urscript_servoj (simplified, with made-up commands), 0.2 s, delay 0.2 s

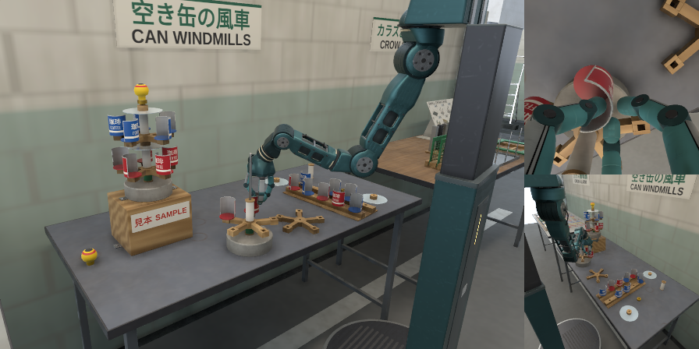R joints -44 17 98 -19 -75 -157, 437 286 142, 5 -1 -100, -95 -32 -5, 14, tips 0 -15 153, 13 8 152, -13 8 152. Torso joints 716. Base. Camera -387 1195 643, 63 -71 -32, -74 -67 2
servoj([-0.7648, 0.2909, 1.7022, -0.3253, -1.3173, -2.7402])
rq_move(230)
set_thumb([0.000, -0.015, 0.153])
set_index([0.013, 0.008, 0.152])
set_middle([-0.013, 0.008, 0.152])
set_torso([0.716])
set_base([0.000, 0.000, 0.0000])

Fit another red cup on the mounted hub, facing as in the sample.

servoj([-0.6943, 0.3411, 1.8471, -0.3184, -1.5649, -2.7430])
set_thumb([0.000, -0.015, 0.152])
set_index([0.014, 0.008, 0.153])
set_middle([-0.014, 0.008, 0.152])
